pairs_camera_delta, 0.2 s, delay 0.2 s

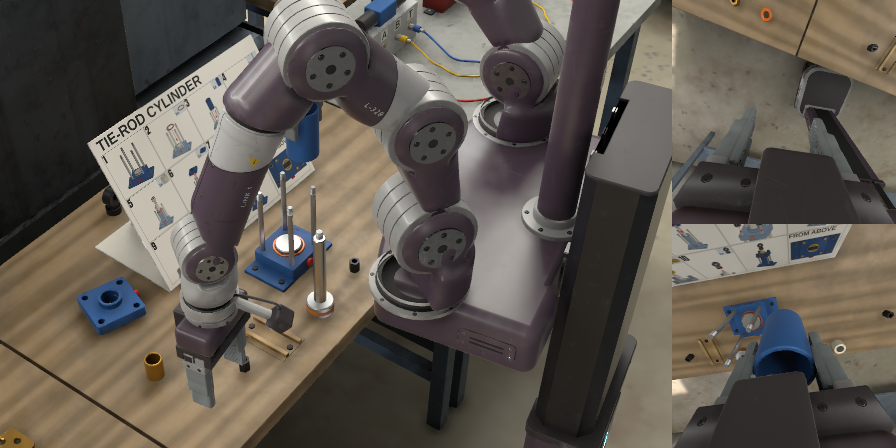R -59 -176 1793, 1 74 67, 57 -56 60, 59. L -148 191 1304, 0 73 68, 44 -61 66, 66. Base. Camera 1321, 0 -74 -67

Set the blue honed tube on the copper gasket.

R: position x=-25 y=+50 z=-73 rotation rx=+0.0 ry=+0.1 rz=-0.1 grip=-10 | L: position x=+0 y=+1 z=+0 rotation rx=+0.1 ry=+0.0 rz=+0.0 | base forward=+0 left=+0 turn_left=+0.0
